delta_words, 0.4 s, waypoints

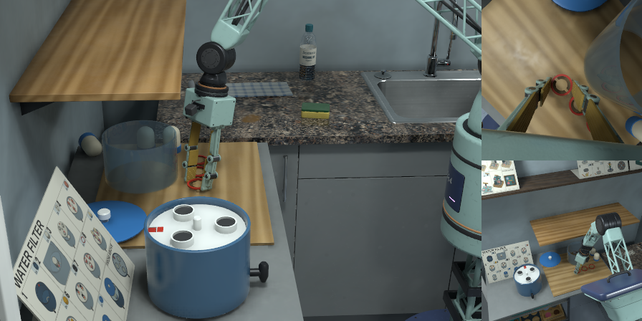R -112 918 1744, -15 98 -14, -68 0 73, 58. Camera 946, 0 45 90, 100 0 0

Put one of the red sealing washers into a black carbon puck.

R right 1 up 14 near 1 tipaway 0 close 15
